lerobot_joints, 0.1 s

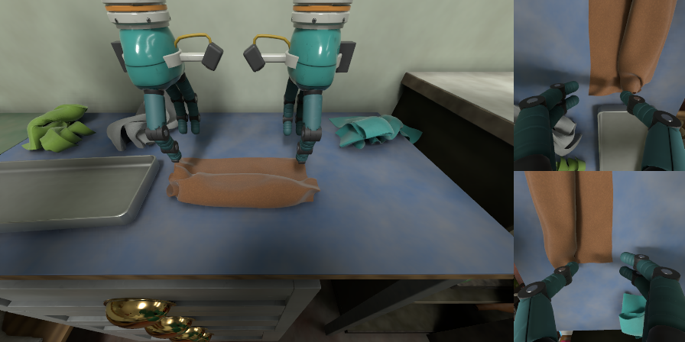R joints 78 38 -70 95 79 -88 71, 447 -68 883, 0 0 -100, 100 1 0, 60, tips 0 -39 145, 12 38 147, -12 38 147. L joints 113 44 -121 99 109 -49 64, 451 124 883, 1 0 -100, -100 0 -1, 60, tips 0 39 145, 12 -38 147, -12 -38 146. Torso joints 487. Base. Head 0 43. Camera 191 0 1049, 73 0 -68, 0 -100 0
{"right_j1.pos": 78.0, "right_j2.pos": 38.0, "right_j3.pos": -69.6, "right_j4.pos": 94.6, "right_j5.pos": 78.9, "right_j6.pos": -88.4, "right_j7.pos": 70.8, "right_grip.pos": 48, "right_thumb_x.pos": 0.0, "right_thumb_y.pos": -39.3, "right_thumb_z.pos": 145.4, "right_index_x.pos": 11.5, "right_index_y.pos": 38.0, "right_index_z.pos": 146.9, "right_middle_x.pos": -11.5, "right_middle_y.pos": 37.6, "right_middle_z.pos": 146.6, "left_j1.pos": 112.5, "left_j2.pos": 43.8, "left_j3.pos": -120.9, "left_j4.pos": 99.3, "left_j5.pos": 108.8, "left_j6.pos": -48.9, "left_j7.pos": 64.1, "left_grip.pos": 48, "left_thumb_x.pos": 0.0, "left_thumb_y.pos": 39.2, "left_thumb_z.pos": 145.1, "left_index_x.pos": 11.5, "left_index_y.pos": -37.6, "left_index_z.pos": 146.9, "left_middle_x.pos": -11.5, "left_middle_y.pos": -38.0, "left_middle_z.pos": 146.5, "t1.pos": 486.8, "forward.pos": 0.0, "left.pos": 0.0, "turn_left.pos": 0.0, "pan.pos": 0.0, "tilt.pos": 42.9}

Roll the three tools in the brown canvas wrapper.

{"right_j1.pos": 77.8, "right_j2.pos": 37.9, "right_j3.pos": -69.8, "right_j4.pos": 94.5, "right_j5.pos": 78.6, "right_j6.pos": -88.2, "right_j7.pos": 70.8, "right_grip.pos": 40, "right_thumb_x.pos": 0.0, "right_thumb_y.pos": -31.3, "right_thumb_z.pos": 145.3, "right_index_x.pos": 11.5, "right_index_y.pos": 33.0, "right_index_z.pos": 146.9, "right_middle_x.pos": -11.5, "right_middle_y.pos": 32.6, "right_middle_z.pos": 146.6, "left_j1.pos": 112.3, "left_j2.pos": 43.8, "left_j3.pos": -121.0, "left_j4.pos": 99.3, "left_j5.pos": 108.6, "left_j6.pos": -48.7, "left_j7.pos": 64.2, "left_grip.pos": 40, "left_thumb_x.pos": 0.0, "left_thumb_y.pos": 31.2, "left_thumb_z.pos": 145.1, "left_index_x.pos": 11.5, "left_index_y.pos": -32.6, "left_index_z.pos": 145.9, "left_middle_x.pos": -11.5, "left_middle_y.pos": -30.0, "left_middle_z.pos": 146.5, "t1.pos": 486.8, "forward.pos": 0.0, "left.pos": 0.0, "turn_left.pos": 0.0, "pan.pos": 0.0, "tilt.pos": 42.9}
